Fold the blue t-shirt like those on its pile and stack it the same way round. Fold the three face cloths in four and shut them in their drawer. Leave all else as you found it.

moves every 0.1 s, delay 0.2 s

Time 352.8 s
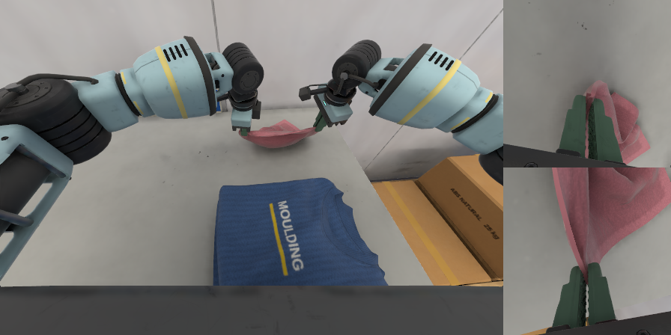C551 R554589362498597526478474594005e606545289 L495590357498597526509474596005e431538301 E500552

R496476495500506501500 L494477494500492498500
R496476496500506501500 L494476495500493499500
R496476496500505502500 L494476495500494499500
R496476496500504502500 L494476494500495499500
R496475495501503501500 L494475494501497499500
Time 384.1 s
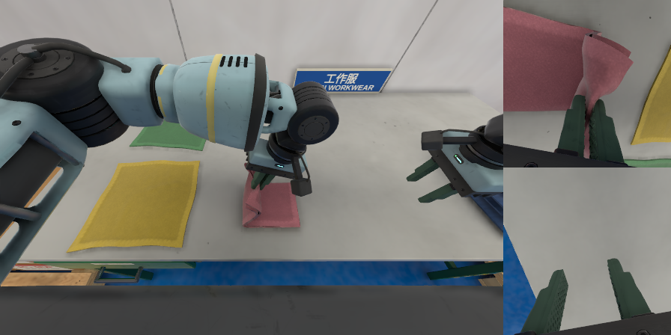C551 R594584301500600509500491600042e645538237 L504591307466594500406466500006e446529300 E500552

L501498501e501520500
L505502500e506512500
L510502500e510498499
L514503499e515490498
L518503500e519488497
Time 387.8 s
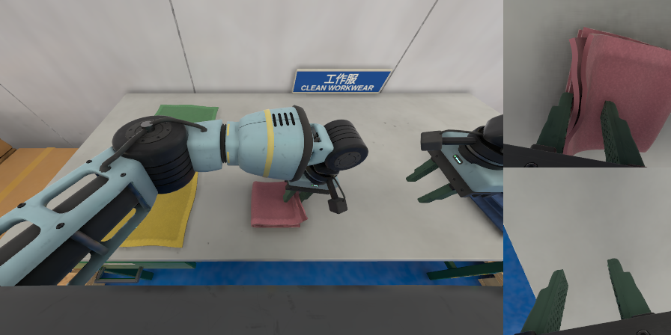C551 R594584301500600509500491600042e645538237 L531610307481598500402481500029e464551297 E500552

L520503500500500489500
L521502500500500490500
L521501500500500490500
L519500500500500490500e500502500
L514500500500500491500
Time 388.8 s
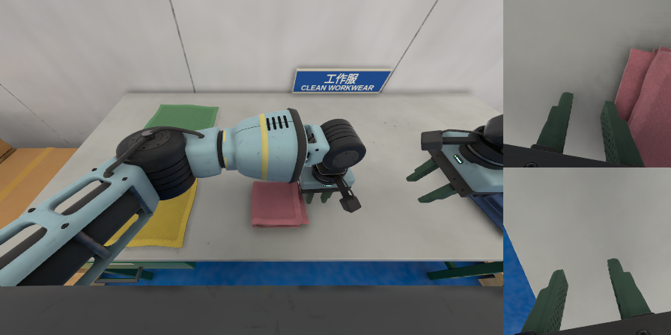C551 R594584301500600509500491600042e645538237 L546610307511599500401511500029e464555296 E500552

L501482500500500499500
L501483500500500499500
L500485500
L500488500
L500494500
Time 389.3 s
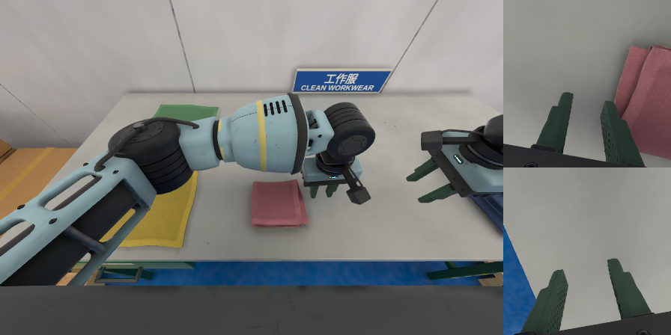C551 R594584301500600509500491600042e645538237 L547601307513599500401513500029e463551297 E500552

hold
hold
L500500500 B500501500
B500504500
B500508500
B500512500
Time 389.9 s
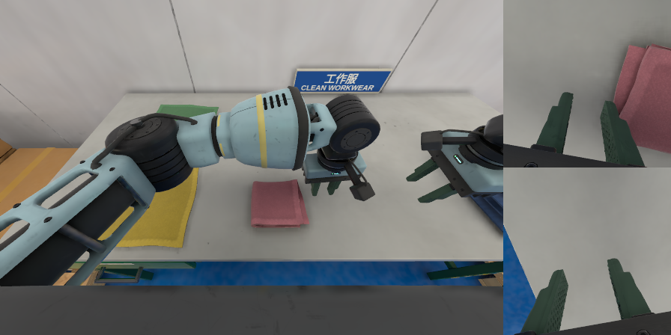C551 R594584301500600509500491600042e645538237 L547599307513599500401513500029e463550297 E500552

B499516500
B499519499
B500523499
B500526499
B499529500
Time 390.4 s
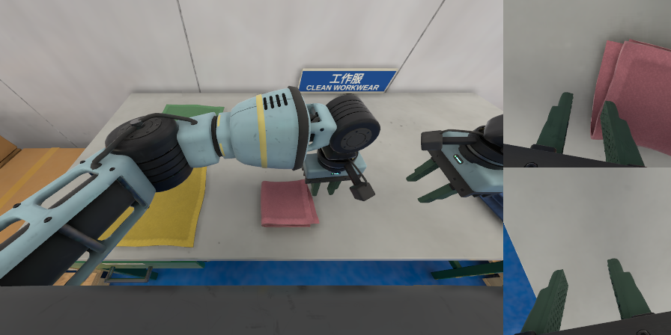C551 R594584301500600509500491600042e646538237 L547599307513599500401513500029e464550297 E500552

B499531500
B499533499
B500535499
B500537499
B499538500
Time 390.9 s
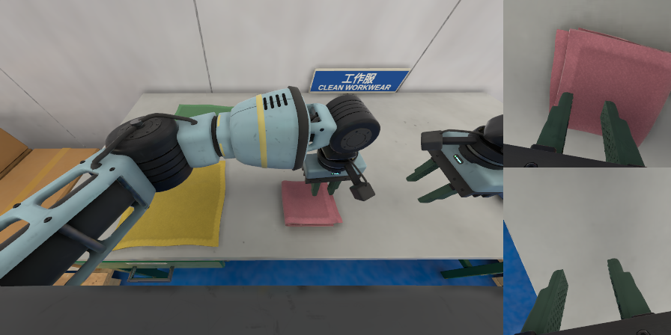C551 R594584301500600509500491600042e647538237 L547599307513599500401513500029e465550297 E500552

B499539499
B499539499
B499538499
B499537500
B500536500
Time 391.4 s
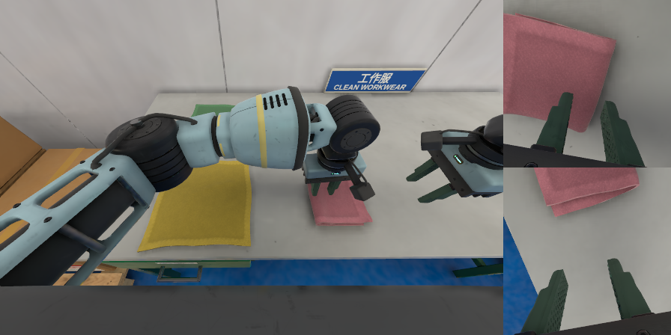C551 R594584301500600509500491600042e647538237 L547599307513599500401513500029e465550297 E500552

B500535499
B499533499
B499531499
B499528500
B500525500
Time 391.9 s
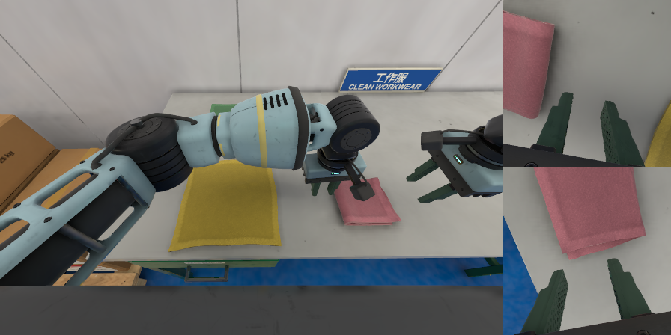C551 R595584301500600508500492600042e647538237 L547599307513599500401513500029e465550297 E500552

B500522500
B500518499
B500514499
B500510500
L501500500 B500506500
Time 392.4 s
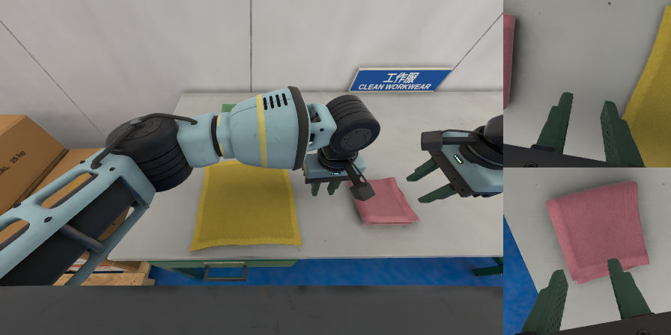C551 R595584301500600509500491600042e646538237 L547599307513599500401513500029e464550297 E500552

hold
hold
hold
R496501503 L495500502500503500500
R491502506499500500500 L489501505500506500500
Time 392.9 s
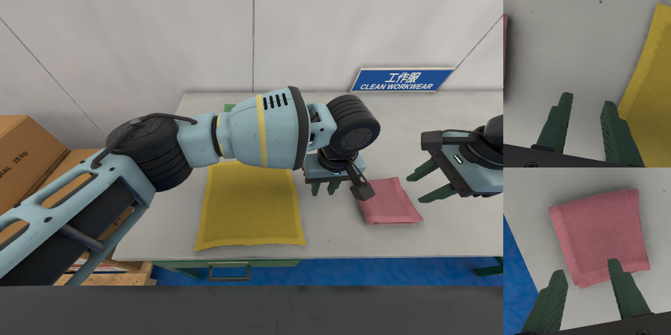C551 R594584301500600509500491600042e645538237 L547599307513599500401513500029e463550297 E500552

R486504509 L483501508500509500500
R483505512499500500500 L480501510500511500503
R481506513499500500500 L476501511501513501500
R479506515498500500500 L474502512501515501500
R478506515 L474502512500516500500
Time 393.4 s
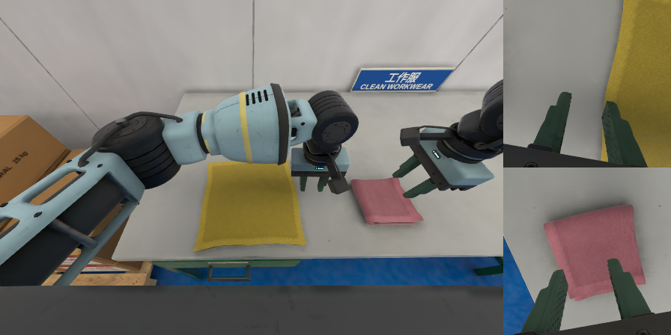C551 R587586306500600507500493600042e642538247 L538599311513599499402513518032e455551299 E500552

R478506515499500500500 L473502512500516500500
R478506515499500500500 L473501513500515501500
R478506516498500500500 L473501513501515501503e479496502
R478506516 L473502512501515501500
R478506515499499500500 L473502512500515501504
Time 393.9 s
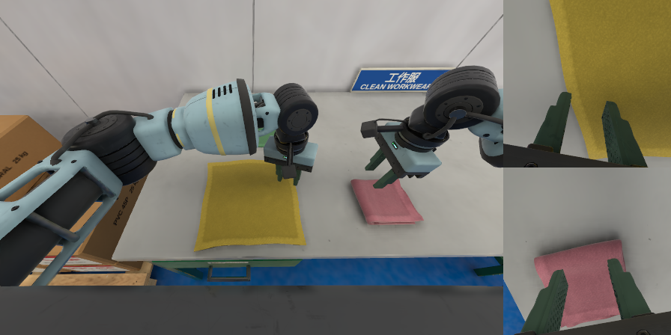C551 R576589313500600504500496600042e636539259 L525600317511599496410512542032e445551301 E500552

R479506515499499500500e482499523 L474502513500515501500
R479506515499500500500e483498521 L474501513501515500500
R478506515499500500500 L473501512501515500500
R478506515498500500500 L473501512500515501500
R478506516 L474501513500515501500
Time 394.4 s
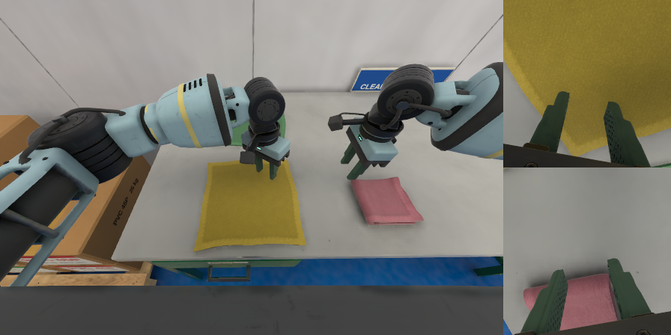C551 R563592322500600501500499600042e625539274 L509600324509599494428511568036e432550301 E500552

R479507516499500500500 L473502513501515501503
R479507515499500500500 L473502513501516500500e483496498
R478506515498500500500 L473502513500516500503
R478506515 L474501513500515501500
R478506515499499500500 L473501512501515501500
